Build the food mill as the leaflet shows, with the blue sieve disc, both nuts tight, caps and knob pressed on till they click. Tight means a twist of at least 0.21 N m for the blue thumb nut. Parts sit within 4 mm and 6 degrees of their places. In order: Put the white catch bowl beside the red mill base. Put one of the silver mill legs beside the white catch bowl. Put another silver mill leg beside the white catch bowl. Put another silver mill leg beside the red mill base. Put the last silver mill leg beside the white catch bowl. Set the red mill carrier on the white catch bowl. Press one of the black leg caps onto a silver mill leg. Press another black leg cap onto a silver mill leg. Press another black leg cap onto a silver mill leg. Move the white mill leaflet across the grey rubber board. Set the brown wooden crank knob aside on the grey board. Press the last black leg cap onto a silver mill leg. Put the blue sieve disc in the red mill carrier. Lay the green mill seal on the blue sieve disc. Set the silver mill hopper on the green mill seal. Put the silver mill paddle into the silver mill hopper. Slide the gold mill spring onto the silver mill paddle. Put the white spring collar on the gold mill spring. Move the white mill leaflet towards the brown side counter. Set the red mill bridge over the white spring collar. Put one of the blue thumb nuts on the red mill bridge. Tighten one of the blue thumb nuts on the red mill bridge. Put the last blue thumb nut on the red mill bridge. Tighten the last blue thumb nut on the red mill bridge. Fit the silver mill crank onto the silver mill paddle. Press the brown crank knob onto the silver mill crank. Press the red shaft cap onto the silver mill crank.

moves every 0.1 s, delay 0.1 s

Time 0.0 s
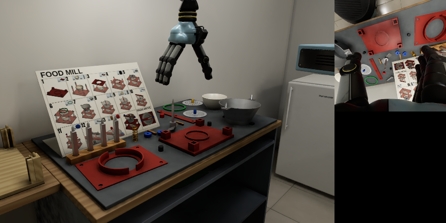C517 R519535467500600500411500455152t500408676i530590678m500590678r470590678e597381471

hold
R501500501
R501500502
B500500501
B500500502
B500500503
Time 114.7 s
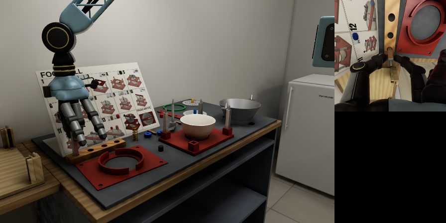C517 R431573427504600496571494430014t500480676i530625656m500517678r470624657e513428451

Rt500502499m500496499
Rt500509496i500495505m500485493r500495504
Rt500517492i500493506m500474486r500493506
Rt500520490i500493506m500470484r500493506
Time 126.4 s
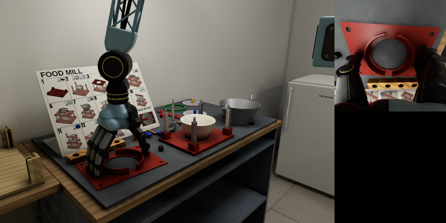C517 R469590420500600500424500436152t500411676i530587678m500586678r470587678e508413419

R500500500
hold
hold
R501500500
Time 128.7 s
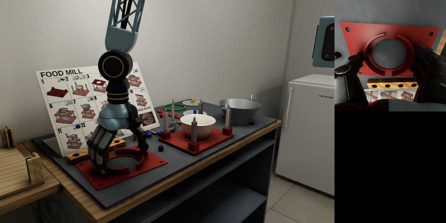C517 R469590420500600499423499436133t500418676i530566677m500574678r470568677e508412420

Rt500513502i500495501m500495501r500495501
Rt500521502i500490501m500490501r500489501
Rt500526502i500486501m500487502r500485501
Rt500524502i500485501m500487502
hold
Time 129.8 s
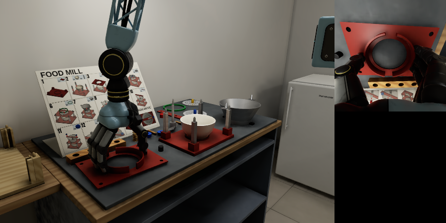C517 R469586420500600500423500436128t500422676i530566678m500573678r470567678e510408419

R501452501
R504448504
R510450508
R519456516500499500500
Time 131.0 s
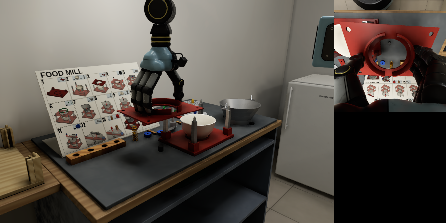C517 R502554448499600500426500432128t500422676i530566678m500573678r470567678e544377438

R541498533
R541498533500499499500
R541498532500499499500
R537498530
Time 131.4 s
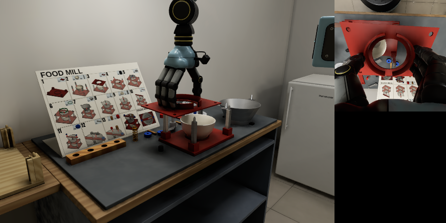C517 R517553461500600500428500431128t500422676i530566678m500573678r470567678e552375447

R532498526501499499500
R523500518
R515502511
R508502506500500500500
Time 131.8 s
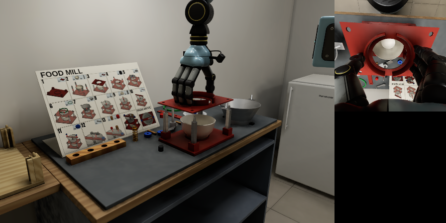C517 R530554472500600500429500430128t500422676i530566678m500573678r470567678e561374456

hold
hold
hold
hold
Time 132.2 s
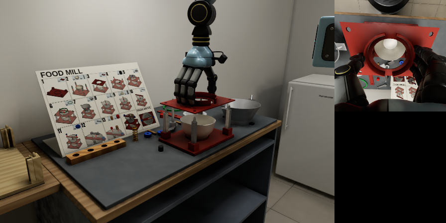C517 R531554472500600500429500430128t500422676i530566678m500573678r470567678e561374457

hold
hold
R500499500
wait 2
R501500499
R501502498500500501500
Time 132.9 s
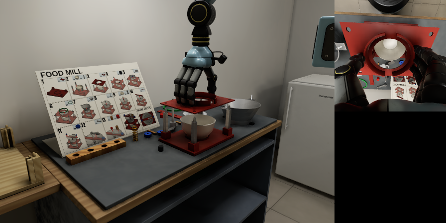C517 R531554472500600500429500430128t500422676i530566678m500573678r470567678e561375457

R501503497
R500503498
R500502499
R500503500
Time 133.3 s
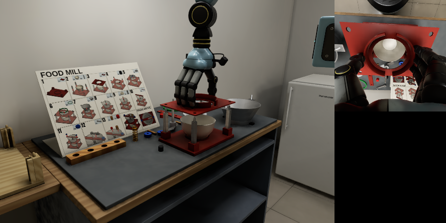C517 R531556471499600500429500430128t500422676i530566678m500573678r470567678e560376457

R500504500
R500504500
R500504500
R500504500
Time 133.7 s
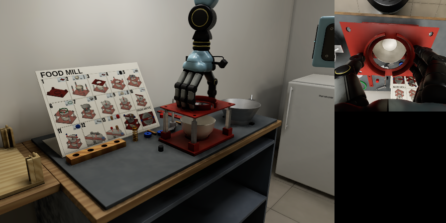C517 R531558471499600500429500430128t500422676i530566678m500573678r470567678e558377458

R500504500
R500504499
R500504499
R500504500
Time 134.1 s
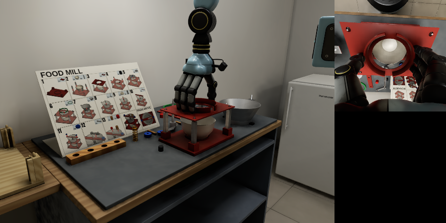C517 R531561471499600500429500430128t500422676i530566678m500573678r470567678e556379459

R501504501
R501505500
R500499500
hold
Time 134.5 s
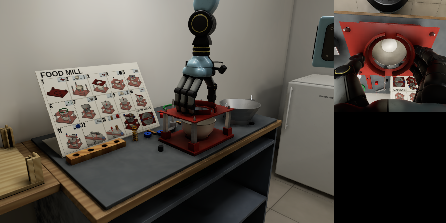C517 R531562471499600499429499430128t500422676i530566678m500573678r470567678e556380460

hold
hold
hold
hold
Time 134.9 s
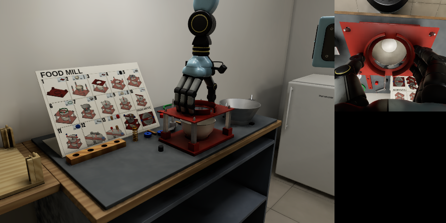C517 R531562471499600500429499430128t500422676i530566678m500573678r470567678e555380460

R500500500500500500500t500521503i500494501m500487502r500494501
R501500500t500518503i500495501m500489502
Rt500509504i500508501m500497503r500505501
Rt500496503i500537493m500506502r500531496
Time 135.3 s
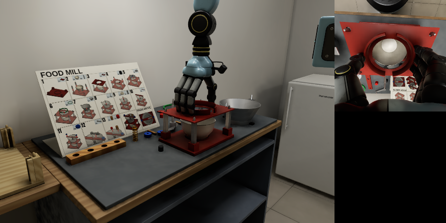C517 R531562472499600499429499430128t500422676i530567678m500574678r470569678e556380460

Rt500484499i500547486m500508501r500546486
Rt500488500i500539485m500513499r500539485
Ri500522487m500511498r500522487
R500500500t500498500i500512491r500515489
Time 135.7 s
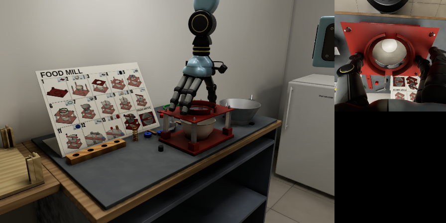C517 R531562471499600500429499430152t500411677i530614666m500586679r470613666e555380460

Rt500497499i500509493
Rt500496498m500499500
R500498500t500501499m500496500
R500495500t500506499m500492500
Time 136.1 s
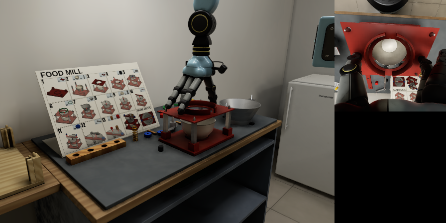C517 R531562471499600500429499430152t500408676i530625657m500589678r470624658e555380459

R501493500t500510500m500491500
R501492500t500511500m500490500
R500491500t500510500m500490500
R499490500t500508500m500489500
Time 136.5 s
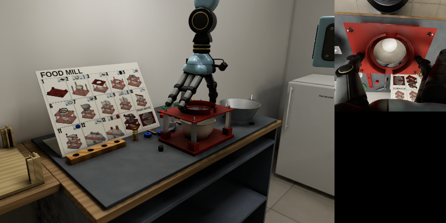C517 R531559471499600500429499430134t500420676i530625657m500577678r470623658e558377458

R499490499t500506500m500489500
R499490499500502500500t500506499m500489500
R496490498500506500500t500506499m500489500
R492491495499510500500t500507499m500489500
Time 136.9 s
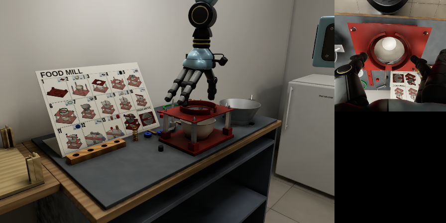C517 R531554471499600500427499431113t500428676i530625657m500564678r470623658e561374456

R490493492499512501500t500508500m500489500
R489494492500513501500t500509500m500488500
R488495491500515500500t500509500m500488500
R487497491500516500500t500509500m500488500
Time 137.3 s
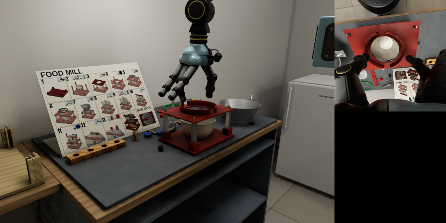C517 R526551468498600500416498446091t500436676i530625657m500550678r470623658e559372451

R488499491500516500500t500509500m500489500
R488499490499516501500t500510500m500488500
R487499490499516501500t500510500m500488500
R487499490500516500500t500510500m500488500
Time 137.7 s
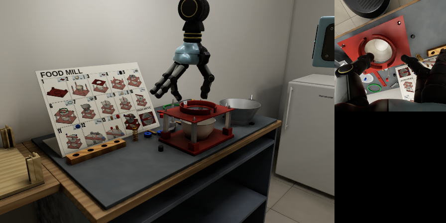C517 R521551463498600499405497469067t500446676i530625657m500537678r470623658e555372446

R487500490500516500500t500510500m500495500
R487500490500516501500t500511500m500495500
R488499491500516501500t500512500
R488499491500516501500t500512500
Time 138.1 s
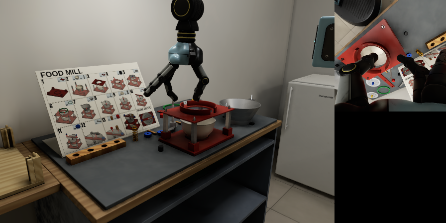C517 R516551460497600500400497491049t500456676i530625657m500529678r470623658e551372442

R487500490500516501500t500512500
R487502490500516500500t500502499m500495498r500501499
R487503490500516500500t500507498i500497503m500486496r500498502
R487503490500516501500t500503500i500500499m500501500r500501499
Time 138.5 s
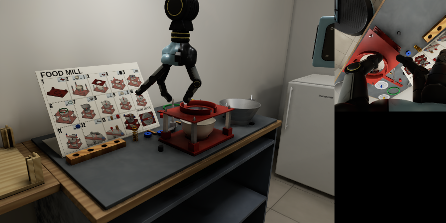C517 R510551455497600501401497515034t500468676i530625657m500525678r470623658e546373435

R487505491500516501500t500503500i500500499m500499500
R488508491500516501500t500502501i500502498m500508502r500503497
R487512490500516501500
R487514490501516500500r500503497
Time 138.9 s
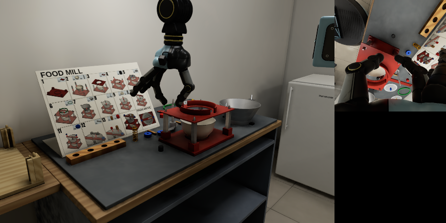C517 R505553451496600501408496539028t500471676i530624657m500522677r470622659e541375430

R489517492501514500500
R491521493500511501500
R493524495500509501500
R495526496500507501500
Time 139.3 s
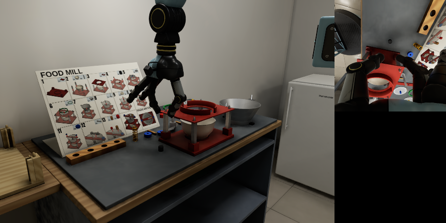C517 R500562447496600503420495559031t500472676i530625657m500526678r470622659e530384426

R496526496500505500500
R498525498500503500500
R499523500
R500522500
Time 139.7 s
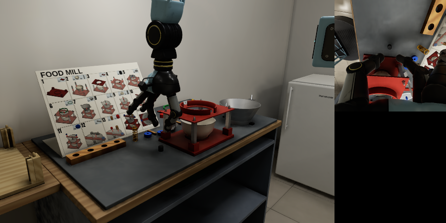C517 R498574446497600503424496565031t500472676i530625657m500526678r470622659e523393429

R500520500
R501516500
R500512500
R500511500
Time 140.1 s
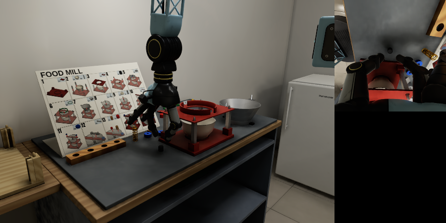C517 R498581446497600503424495565031t500472676i530625657m500526678r470622659e519400432

R500508500
R500503500
hold
R501500500
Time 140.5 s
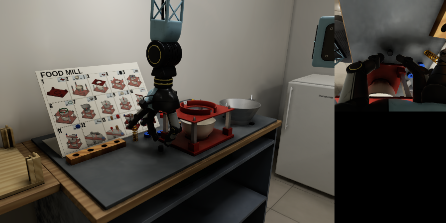C517 R498584446497600503424495565031t500472676i530625657m500526678r470622659e518401433

hold
hold
R500501500
R499508500
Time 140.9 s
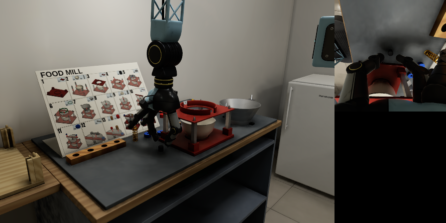C517 R498584446496600503424495565031t500472676i530625657m500526678r470622659e519401433

R498515500
R499516500
R500513499
R501508499
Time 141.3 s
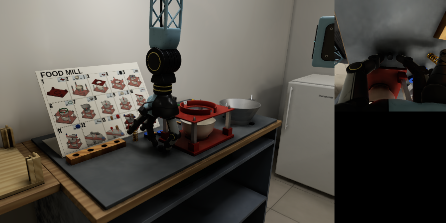C517 R498590446497600503424496565030t500472676i530625657m500526678r470622659e516407435

hold
hold
R499501500t500502500m500497500r500503497
R498499500t500504500m500495500
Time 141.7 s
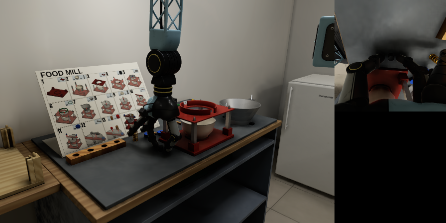C517 R498590445497600503424496565030t500473675i530625657m500526678r470622659e516407435

hold
Rt500504500m500495500r500503497
Rt500504500m500495500
Rt500504500
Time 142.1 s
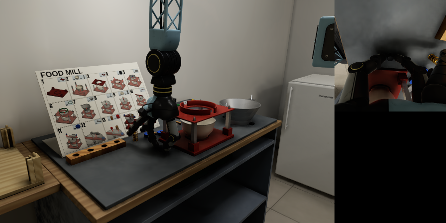C517 R497590445497600503424495565020t500477675i530625657m500520678r470621660e516407435

R500499500t500504500m500495500
Rt500504500m500495500
Rt500501500i500499501m500497499
Rt500503498i500495504m500492496r500501499
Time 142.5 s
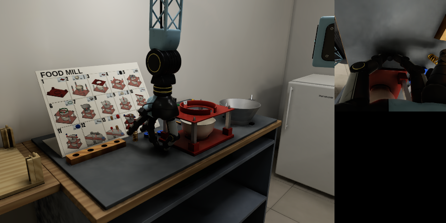C517 R497590445496600503424495565014t500480676i530625657m500517679r470621661e516407435

Rt500507497i500493506m500488494r500497503
Ri500493506m500488495r500493505
Rt500508497i500492506r500492506
R500496500i500492506r500492506
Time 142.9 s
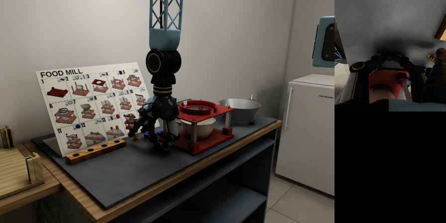C517 R497590445496600503424495565013t500480675i530617663m500516677r470614666e516407435

R500491500i500492506r500492505
R501483500i500492505
R501475500i500492505r500497502
R501465503500498500500i500492505r500494503
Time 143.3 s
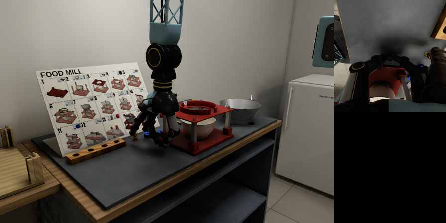C517 R498585445496600503424495565012t500480675i530608670m500516677r470606671e517403433

R501458507500495500500i500492505
R502457512500491500500r500496502
R503460518500488499500i500497501r500496502
R504467522500486499500i500499500r500496502
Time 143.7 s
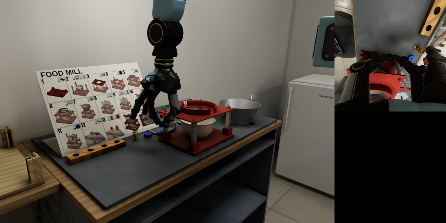C517 R498565450495600503416495554012t500480675i530599675m500516677r470601674e530386430

R505474523500484499500
R505481523500484499500i500497501r500497501
R504486523500484499500
R503490521499486499500i500496501r500497501
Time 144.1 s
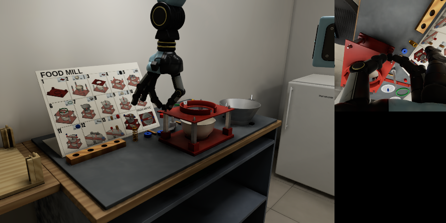C517 R500557459496600502407495536012t500480675i530597675m500516677r470597676e537380434

R503492518499488500500
R503497513500491500500
R502501508500494500500
hold
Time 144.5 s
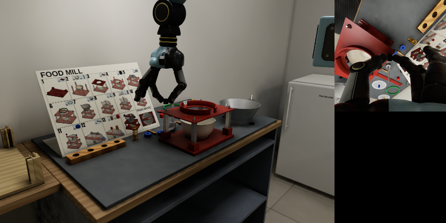C517 R501554466496600501402496519012t500480675i530594676m500516677r470595676e543379442

R500501502
hold
hold
hold
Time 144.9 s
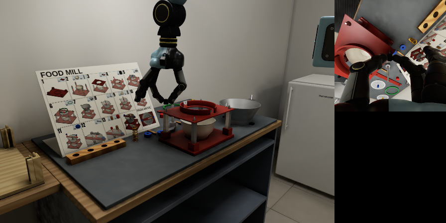C517 R501555467496600500402496518012t500480675i530594676m500516677r470595676e543379443

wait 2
R500500499
R500502499
R500503499
R500504499
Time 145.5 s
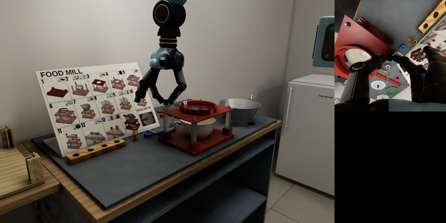C517 R501555466496600500402496519012t500480675i530594676m500516677r470595676e542380443

R500504500
R500504500
R500505500
R500506500
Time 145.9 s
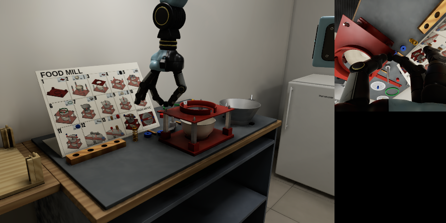C517 R501557466496600500402496519012t500480675i530594676m500516677r470595676e542381443

R500506500
R500505500
R500505500
R500505500
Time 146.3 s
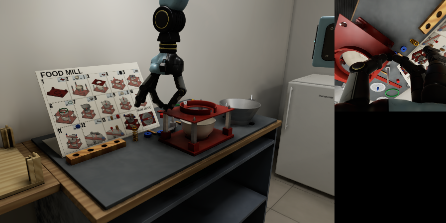C517 R501560466496600500402496519012t500480675i530594676m500516677r470595676e540383445

R500505500
R500505500
R500506500
R500506500
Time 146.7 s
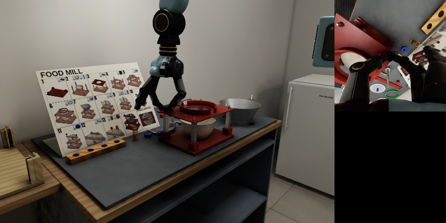C517 R501562466496600500402496519012t500480675i530594676m500516677r470595676e539384445

R500500500
hold
hold
hold
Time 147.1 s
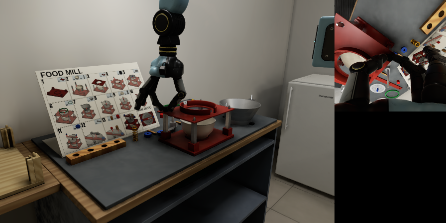C517 R501562466496600500402496519012t500480675i530594676m500516677r470595676e539384445

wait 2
Rt500506498m500492497
Rt500502499m500497499
Rt500499500m500501500
hold
Rt500499500
Rt500499500m500501500
Rt500496500i500502499m500503500r500502499
Rt500492500i500511495m500508500r500511494
Rt500490501i500516491r500519489
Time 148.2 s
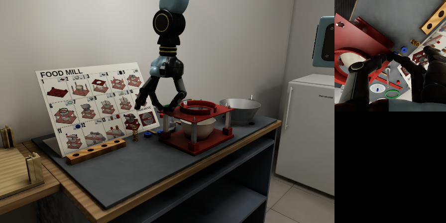C517 R501562466496600500402496519018t500478675i530595675m500519677r470595676e539384445

Rt500490501i500521488r500520488
R501498500i500519487r500518488
R503488502t500494502i500514490r500511492
R506479505500503500500t500499501r500508494
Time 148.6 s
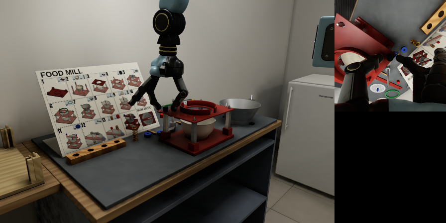C517 R501561466496600500402496519034t500468675i530618662m500526678r470618662e539384445

R516480514499509500500t500503500i500504497
R526487523497515501500t500505500m500500501r500503498
R532493529496518502500i500501499
R533496529497518502500
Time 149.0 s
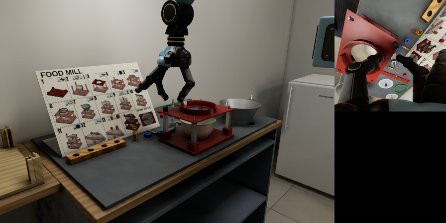C517 R511553475494600498407495537032t500471676i530624658m500526678r470624658e551377450

R533498528497518501500r500501499
R532499527497518501500r500502498
R533499528497518502500i500502498
R533499528497518503500
